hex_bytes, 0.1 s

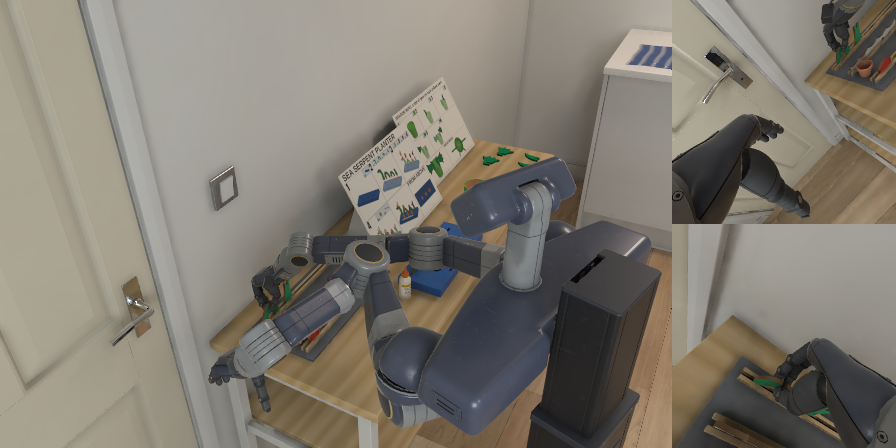R -232 1070 1257, 1 100 0, -85 0 52, 1, tips 15 37 123, 24 53 125, 6 54 125, -10 40 60, -21 39 55. L -224 940 851, 0 100 0, 69 0 -72, 96, tips 15 12 123, 21 -106 124, 4 -106 125, -13 -107 122, -28 -104 102. Base. Camera 1891, -3 55 84, 100 5 0

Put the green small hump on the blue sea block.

7FF8017C6800800800FFF8008008008008008008008008008008008007FE8077F3800800800800800800000800800800800800800800800800800800800800800800800800800
